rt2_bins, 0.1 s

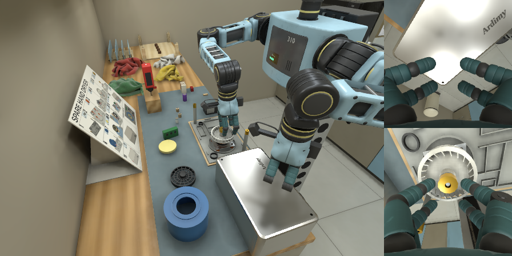R 372 109 960, -9 1 -100, -18 -98 0, 35, tips 19 -25 131, 19 26 131, -19 25 131, -19 -25 131. L 382 415 1043, 0 -1 -100, -74 -67 0, 28, tips 19 22 110, 19 -22 109, -19 -22 109, -19 22 109. Base. Camera 655 659 1440, -20 -76 -62, -96 28 -3

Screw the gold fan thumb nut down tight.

0 129 125 128 128 129 172 175 128 128 128 128 128 128 128 128 128 128 128 128 128 128 128 128 128 128 191 128 128 128 128 128 128 128 128 128 128 128 128 128 128 128
